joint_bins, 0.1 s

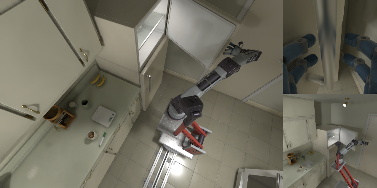R joints 121 49 61 72 104 -24, 42 -658 1363, 96 -19 -21, -20 -98 0, 41, tips 18 -28 147, 18 29 146, -18 29 146, -18 -29 146. Torso joints 574. Base. Camera 215 502 2251, 26 -39 -88, -88 -48 -4

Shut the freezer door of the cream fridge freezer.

127 119 145 123 129 117 85 128 128 128 128 128 128 128 128 128 128 128 128 128 128 128 128
